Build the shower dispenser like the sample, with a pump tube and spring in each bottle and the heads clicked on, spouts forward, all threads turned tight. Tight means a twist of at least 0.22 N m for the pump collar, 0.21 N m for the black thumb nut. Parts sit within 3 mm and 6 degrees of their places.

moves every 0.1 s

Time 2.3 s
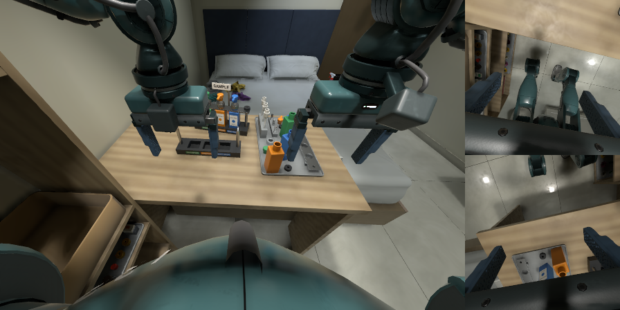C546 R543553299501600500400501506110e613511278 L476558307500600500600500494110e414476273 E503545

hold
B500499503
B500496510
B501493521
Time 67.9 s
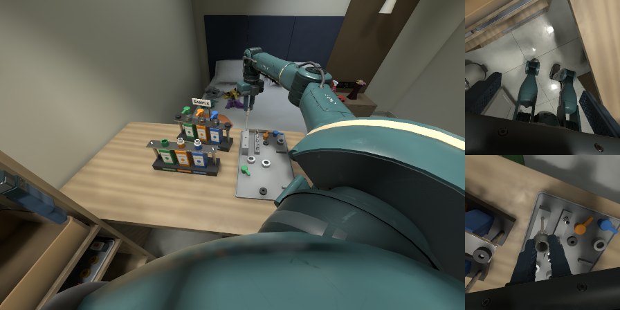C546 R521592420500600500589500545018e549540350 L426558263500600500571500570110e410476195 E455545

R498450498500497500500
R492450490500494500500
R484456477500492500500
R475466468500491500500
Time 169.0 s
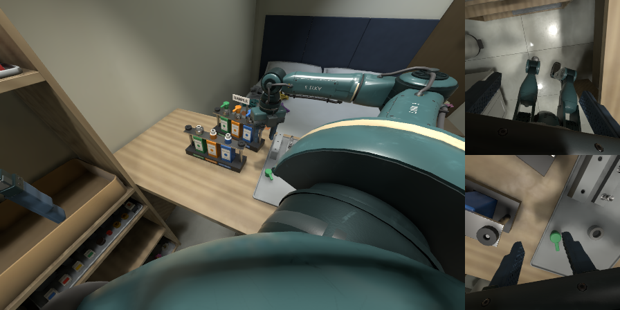C546 R534598366501600500597499526054e595534325 L426558263500600500571500570110e410476194 E455545

R548520484500479500500
R547522485501480500500
R545524485501481500500e515482470
R543528485500482500500e511488476
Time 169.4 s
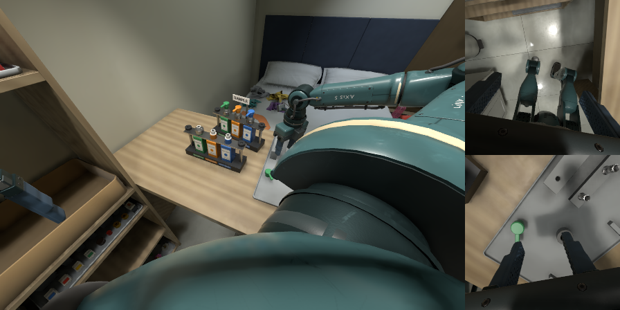C546 R555607359501600500585499553054e603524311 L426558263500600500571500570110e410476194 E455545

R537531488500486500500e507493484
R530532491500489500500
R519528494500493500500
R509520497500497500500
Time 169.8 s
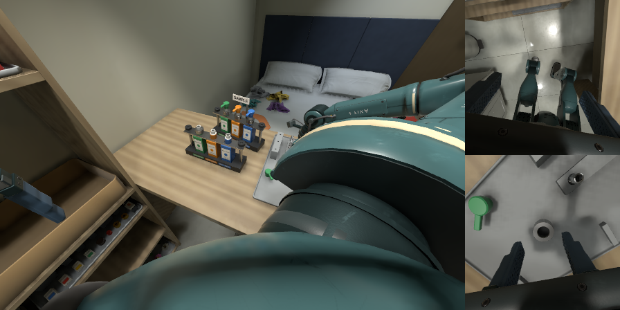C546 R567619355500600500575500566054e605522307 L426557263500600500571500570110e410476194 E455545

R502512499
R500505500
hold
hold
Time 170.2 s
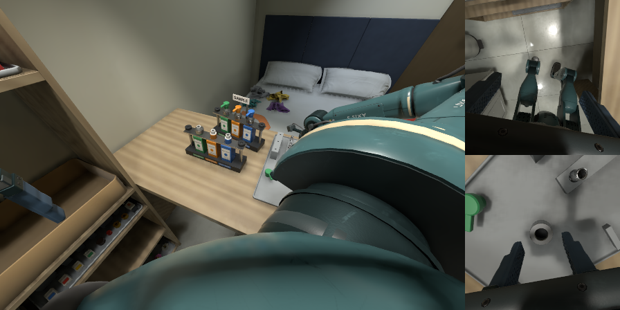C546 R568623354500600500574500567054e604523308 L426557263500600500571500570110e410476194 E455545

R499509500
R499517499
R499522499
R500520500
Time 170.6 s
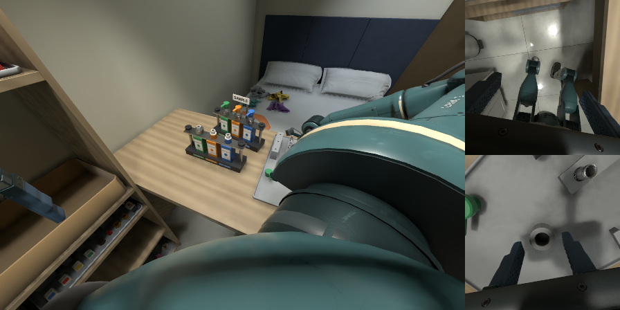C546 R568628354500600500574500567054e603525311 L426557263500600500571500570110e410476194 E455545

R500516500
R500511500
R500506500
hold
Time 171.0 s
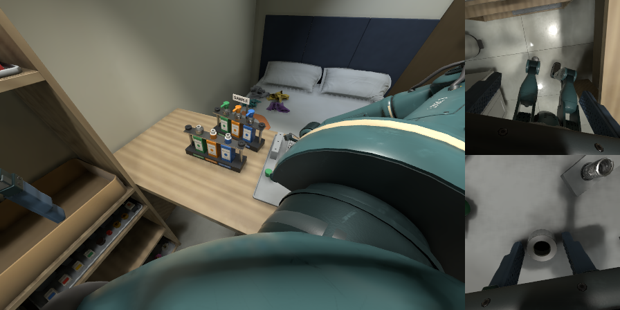C546 R568634354500600500574500567054e602527314 L426557263500600500571500570110e410476194 E455545

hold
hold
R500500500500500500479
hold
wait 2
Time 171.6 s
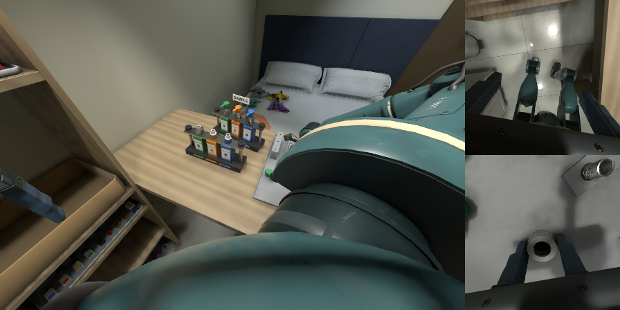C546 R568634354500600500574500567037e602527314 L426557263500600500571500570110e410476194 E455545

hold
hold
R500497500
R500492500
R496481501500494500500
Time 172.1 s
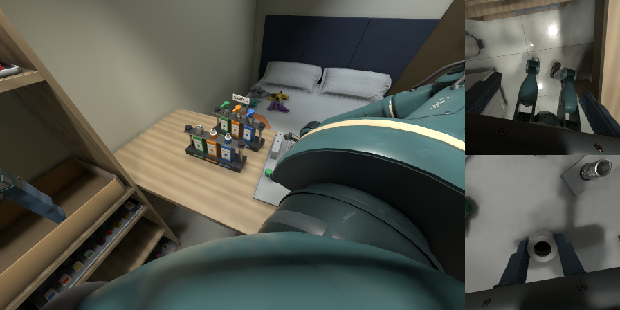C546 R568633354500600500574500567037e602526313 L426557263500600500571500570110e410476194 E455545

R488467504500485500500e506494488
R479460507500476500500e504498492
R470461509500469500500e500503501
R465466511500465500505
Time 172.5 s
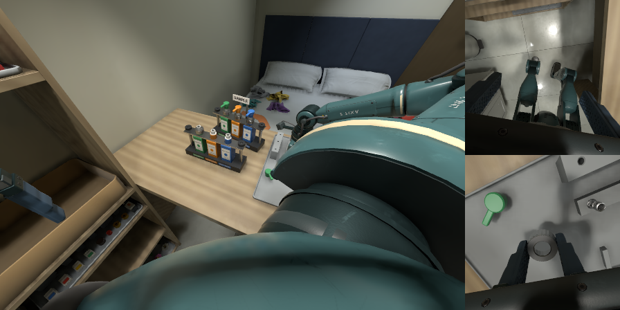C546 R561620356500600500554500584037e603525311 L426557264500600500571500570110e410476194 E455545

R464472512500464500500
R464476511500464500500
R465479511500464500500
R466481511500464500500
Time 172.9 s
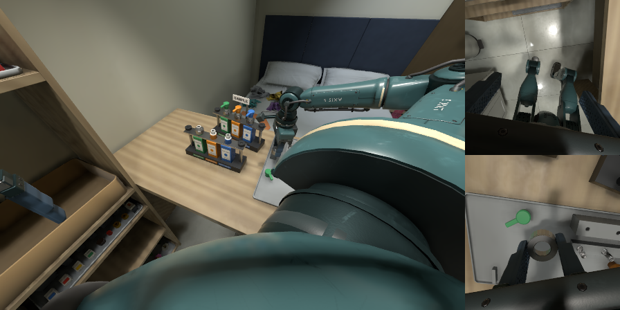C546 R544607362500600500497500600037e600530318 L426558263500600500571500570110e410476195 E455545

R466482511501464500500
R466483511501464500500
R466484510501464500500
R466485511500464500500
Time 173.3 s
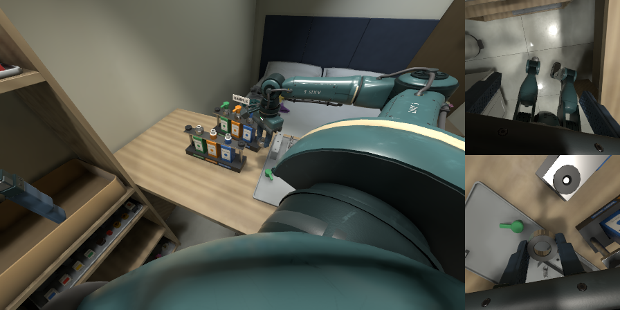C546 R530600367500600500446500584037e592536328 L426558263500600500571500570110e410476194 E455545

R466486511500464500500
R465486511500464500500
R464486511501464500500
R462486512501464501500
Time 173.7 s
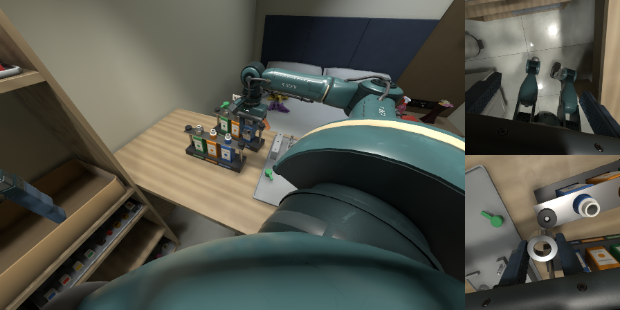C546 R515594372500600500411500545037e580544338 L426558263500600500571500570110e410476194 E455545

R460487513501464501500e462510521
R456487514501464500500e456508521
R454486515501466500500e453505519
R454488514500469500500
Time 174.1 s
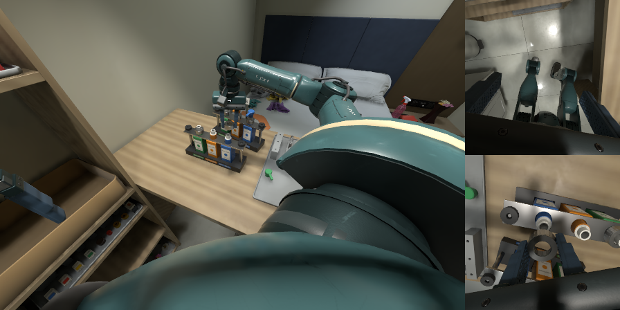C546 R496588378500600500400500494037e562547346 L426558263500600500571500570110e410476194 E455545

R458491513501475500500
R467497510501483500500
R481503506
R492505503
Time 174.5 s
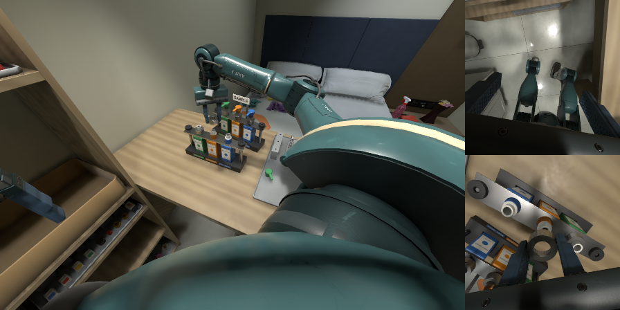C546 R483586382500600500405500469037e547548350 L426557263500600500571500570110e411476194 E455545

hold
hold
hold
R500507500499500500500
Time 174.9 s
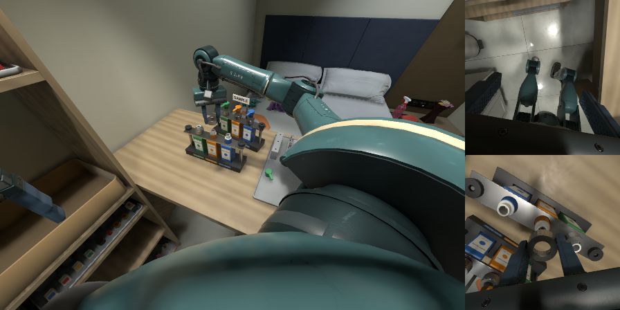C546 R482587383500600500405500469037e547548350 L426557263500600500571500570110e410476194 E455545

R500515500498500499500
R500521499498500499500
R501523499
R501521500
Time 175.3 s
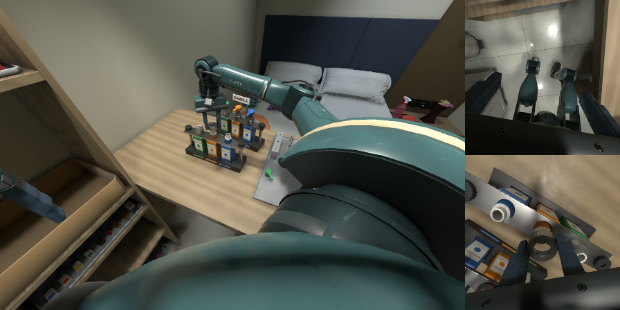C546 R482595383501600498405500469037e547551349 L426557263500600500571500570110e410476194 E455545

R500517500500498500500
R500512500500486500500
R500507500500474501500
R500504500500468501500
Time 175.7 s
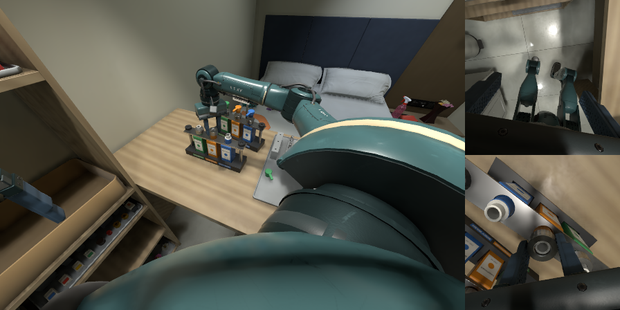C546 R482600383501600498413500451037e547552349 L426557263500600500571500570110e410476194 E455545

R500504500500469500500
R500505500500480500500
R500505500500496500500
R501504500500521500500
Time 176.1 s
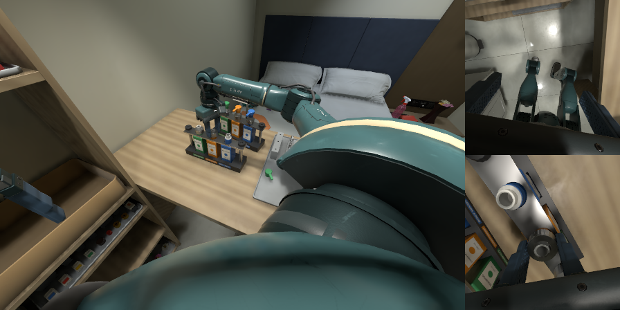C546 R482602383501600498431499428037e547553349 L426557263500600500571500570110e410476194 E455545

R501503501500542499500
R500503501499553499500
R501503501499555499500
R501503501500555498500
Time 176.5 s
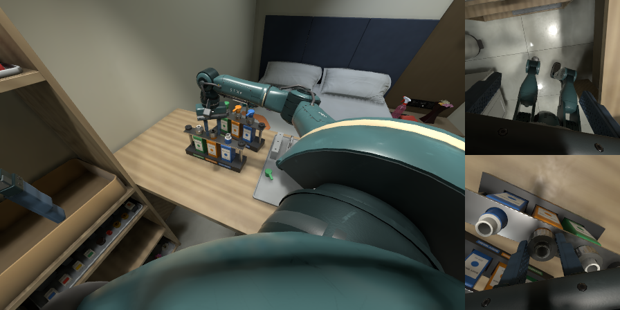C546 R482602383501600498402500479037e547553349 L426557264500600500571500570110e410476195 E455545

R501503501500555498500
R501503501500555498500
R501503501499555498500
R501503501499556498500
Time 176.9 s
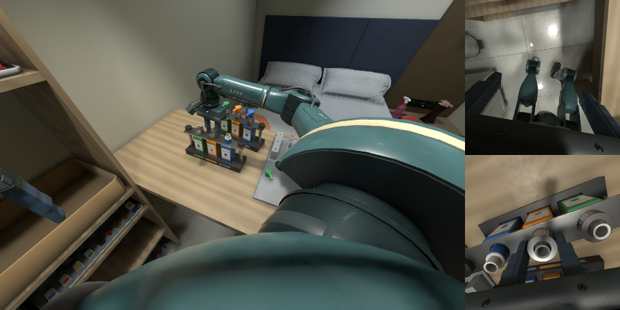C546 R482602383500600499416501554037e547555349 L426557264500600500571500570110e410476195 E455545

R501503501499556498500
R501503501500555498500
R501503501500555498500
R501503501499556498500
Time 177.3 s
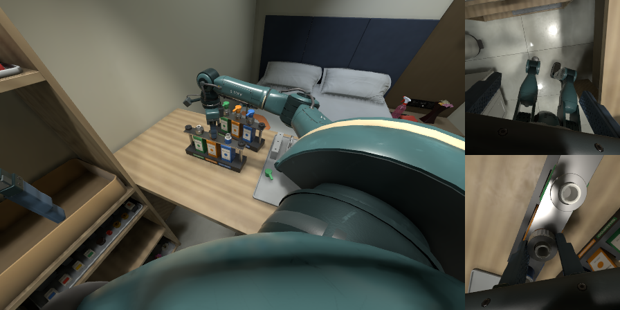C546 R482602383500600499490501599037e547556349 L426557264500600500571500570110e410476195 E455545

R501503501499556498500
R501503501499556498500
R501503501499555498500
R501503501499555498500
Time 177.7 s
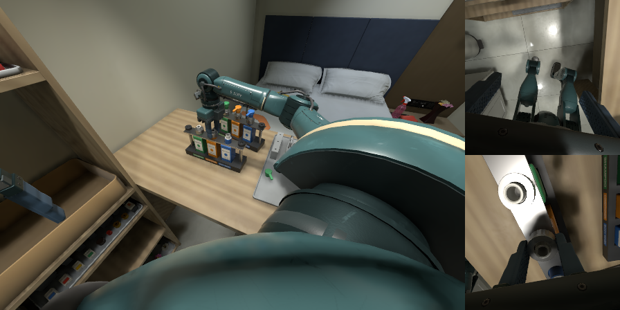C546 R482602383501600498564501577037e546557349 L426557264500600500571500570110e410476195 E455545

R501503501499556498500
R501503501499556498500
R501503501500555498500
R501503501500556498500
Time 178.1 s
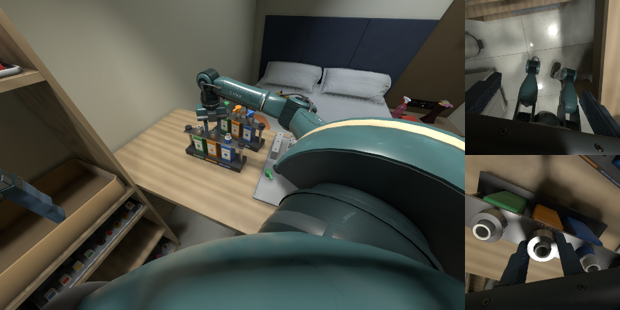C546 R482602382500600498600500508037e546559348 L426557264500600500571500570110e410476195 E455545

R501503501499555498500
R501503501499555497500
R502503501499555497500
R502503501499556497500
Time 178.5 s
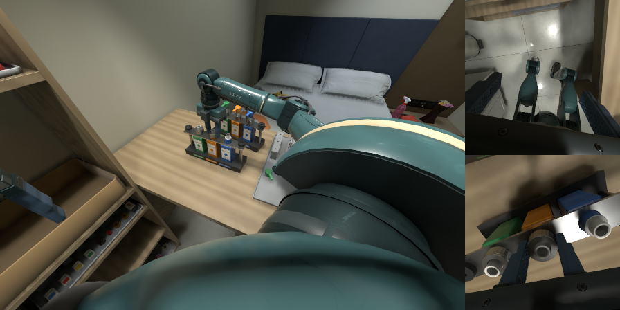C546 R482602382500600498575498434037e545560348 L426557264500600500571500570110e410476195 E455545

R502503501499555497500
R502503501499555497500
R502503501499551497500
R502502501499534498500
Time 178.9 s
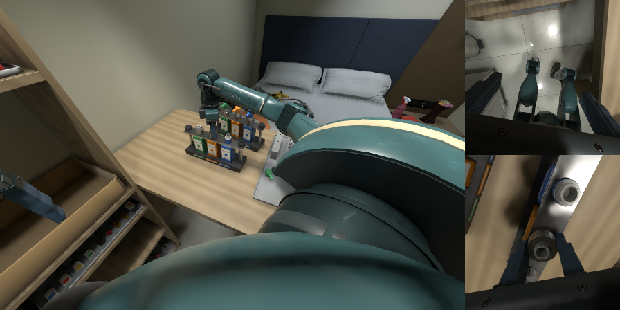C546 R482602383500600498509498400037e545562347 L426557264500600500571500570110e410476195 E455545

R502502501499514499500
hold
hold
R501502501499501499510
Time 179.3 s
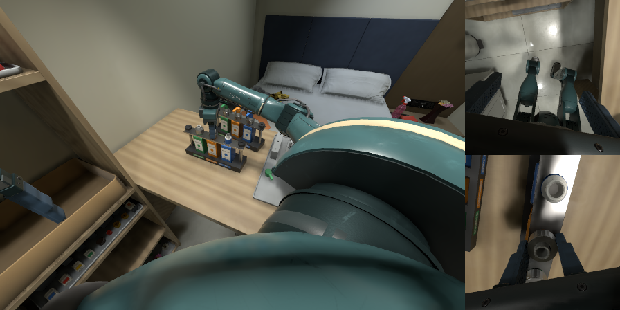C546 R482602383500600498497498400037e545562347 L426557264500600500571500570110e410476195 E455545

hold
R501502500
R500500499500500500500
R500499499500497500500
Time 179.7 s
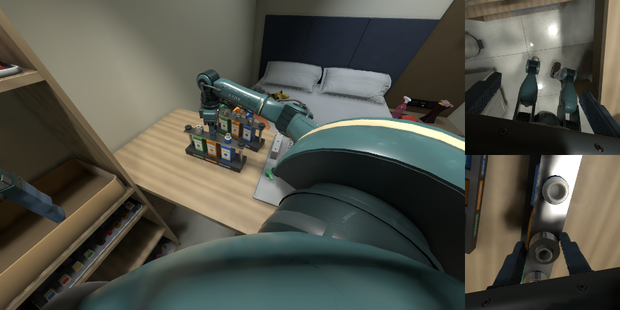C546 R482603383501600497497498400047e545562347 L426557263500600500571500570110e410476194 E455545

R500500500500479501500
R500500501500459501500
R500500500501448501500
R500499500500446502500
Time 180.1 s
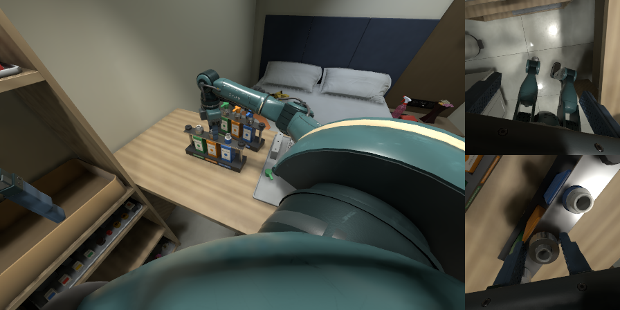C546 R482603383501600498536497407047e545561347 L426557263500600500571500570110e410476194 E455545

R500499500500446502500
R500500500500447501500
R500500500501447501500
R500500500500446502500
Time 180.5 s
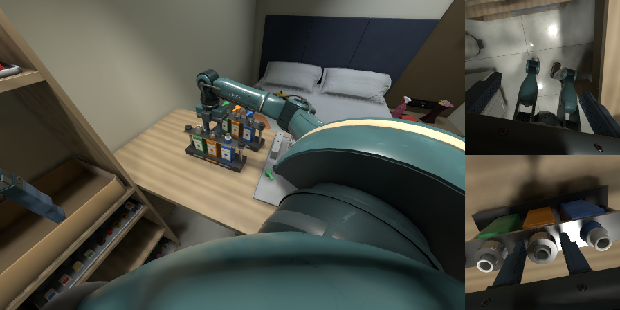C546 R482603383502600498595498469047e545559348 L426557263500600500571500570110e410476194 E455545

R500500500500446502500
R500500500500446501500
R500499500501447501500
R500499500500448502500
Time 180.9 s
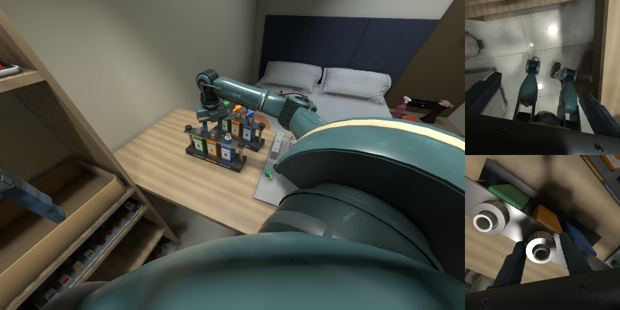C546 R482603383502600498593499537047e546558348 L426557263500600500571500570110e410476194 E455545

R500500500500447502500
R500500501500446501500
R500500500500447501500
R499499500500447502500
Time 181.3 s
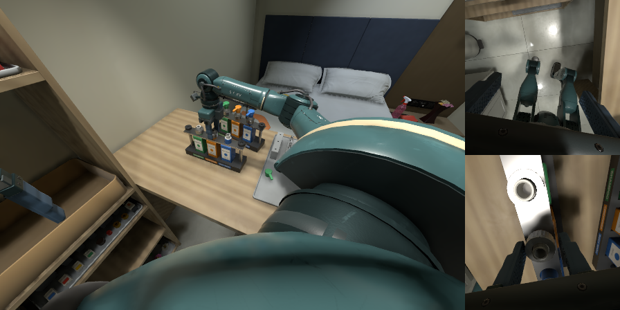C546 R482603383502600498531501595047e546556348 L426557263500600500571500570110e410476194 E455545

R500500500500447502500
R500500500500446502500
R500500500501446501500
R500499500501447501500
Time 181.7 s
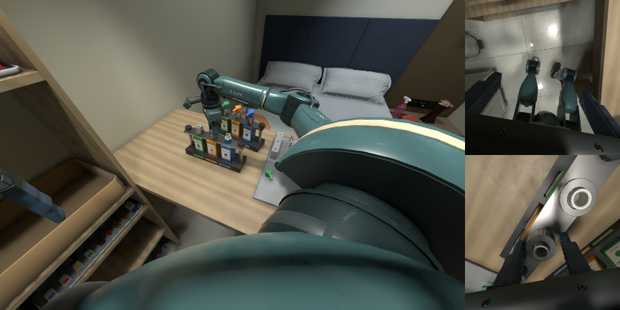C546 R482603383501600498455502589047e547555349 L426557263500600500571500570110e410476194 E455545

R500499500500446501500
R500500500500447501500
R500500500500446502500
R500500500500447502500
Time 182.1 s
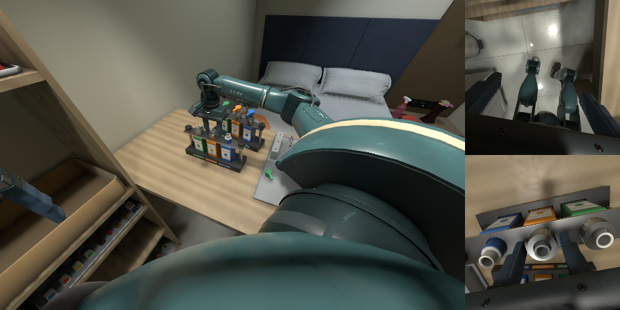C546 R482602383501600498405501532047e547554349 L426557263500600500571500570110e410476194 E455545

R500499500500446501500
R500500500500446501500
R500500500500447501500
R500500500500450501500
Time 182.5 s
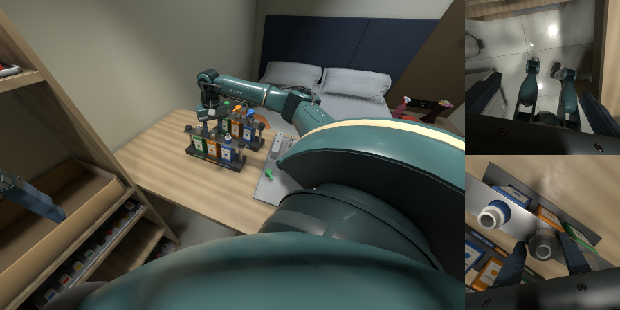C546 R482602383501600498410500455047e547553349 L426557263500600500571500570110e410476194 E455545

R500500500500468501500
R500500500500488500500
hold
hold
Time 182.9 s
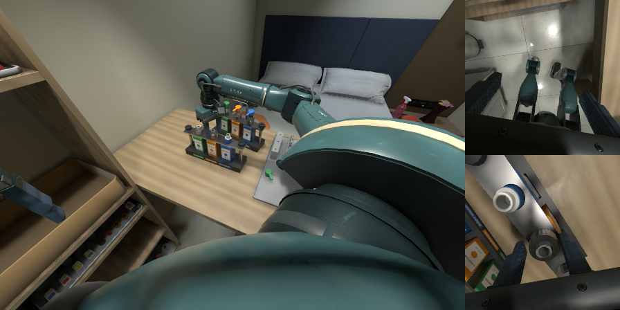C546 R482602383501600498427499432047e547553349 L426557263500600500571500570110e410476194 E455545

R500500500500500500480
hold
hold
hold
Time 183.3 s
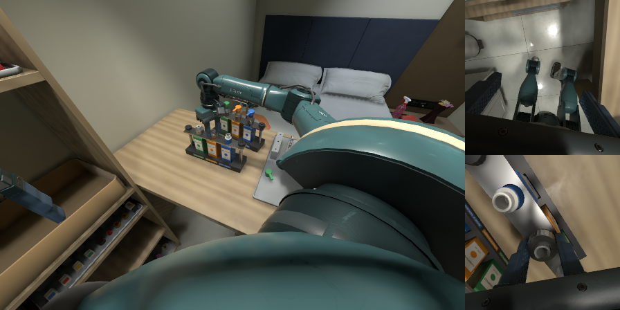C546 R482602382501600498427499432037e547553349 L426557263500600500571500570110e410476194 E455545

R500500501500504500500
R500500500500522500500
R499500500500542499500
R499500500500552499500
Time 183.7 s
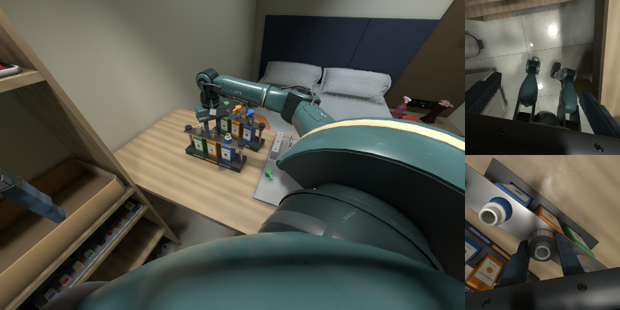C546 R482602382501600498406500467036e547553349 L426557263500600500571500570110e410476194 E455545

R500500500500553498500
R500500500500553498500
R501500500500553498500
R501500500500554498500
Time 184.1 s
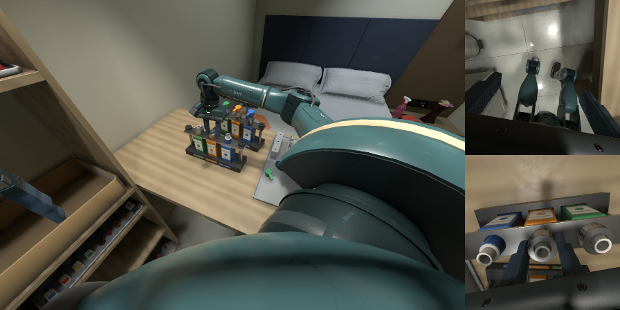C546 R482602382501600499410501543036e547554349 L426557263500600500571500570110e410476194 E455545

R501500500499554498500
R501500500499553498500
R501501499499554497500
R501501499499554498500
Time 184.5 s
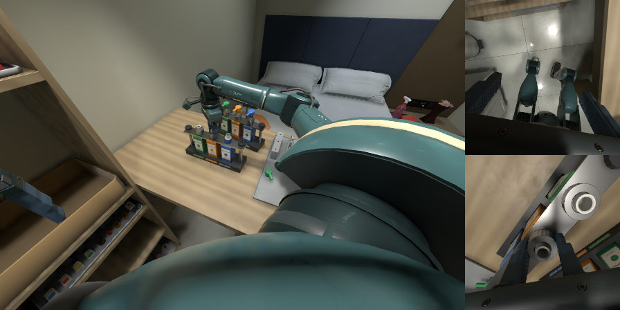C546 R482602382501600499467502594036e547555349 L426557263500600500571500570110e410476194 E455545

R500501499499554498500
R500501500499553498500
R500501499499553498500
R500501499499554498500
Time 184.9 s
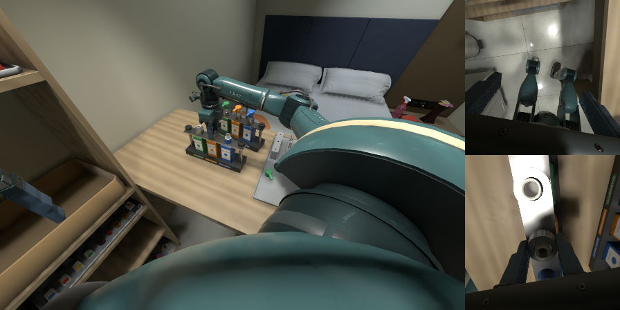C546 R482603382502600499543500590036e546557348 L426557263500600500571500570110e410476194 E455545

R500501499498554498500
R500501500499553499500
R500501500499554499500
R500501500499554499500
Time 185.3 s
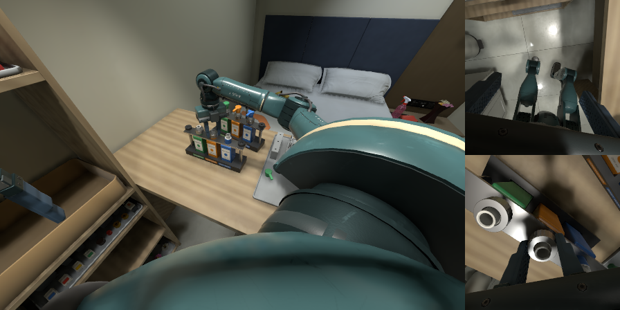C546 R482603382501600498595500532036e546558348 L426557263500600500571500570110e410476194 E455545

R500501499499554498500
R500501499499553498500
R500501500499554498500
R500501500499554498500
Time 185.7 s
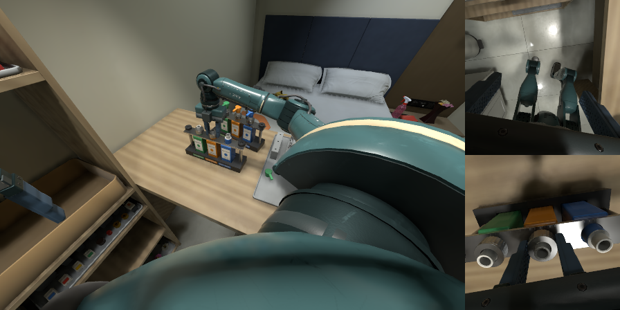C546 R482603382501600498590499456036e545560348 L426557263500600500571500570110e410476194 E455545

R501501499499554498500
R501501499498554498500
R501501499498554498500
R501501499498554498500
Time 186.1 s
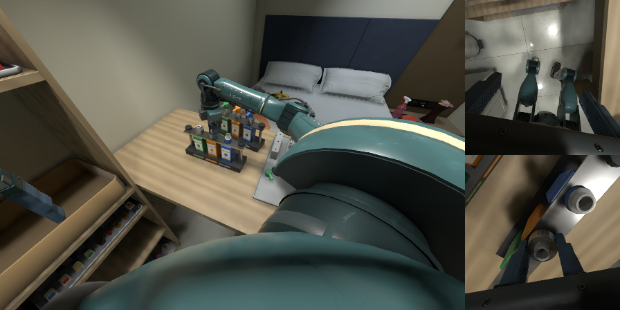C546 R482603382500600499541499409036e546561347 L426557263500600500571500570110e410476194 E455545

R501501499498550498500
R500501499498532498500
hold
R500501499498502500500
